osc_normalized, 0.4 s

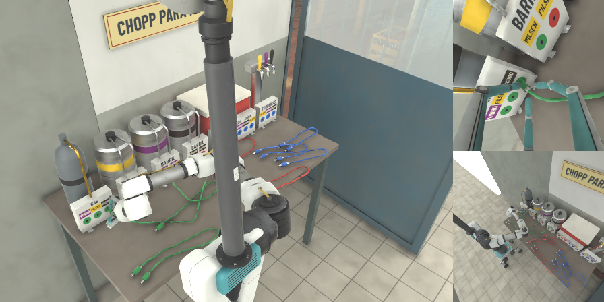R 673 1 854, 75 0 -66, -66 4 -75, 35, tips 0 -24 200, 21 12 199, -20 12 199. Base. Camera -386 424 1973, 56 -56 -61, -70 -71 1

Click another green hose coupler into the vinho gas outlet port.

[-0.043, -0.004, 0.146, -0.006, 0.178, 0.018, 0.60, 0.000, 0.000, 0.000, 0.000, 0.000, 0.000, 0.000, 0.000, 0.000, 0.000, 0.000, 0.000]
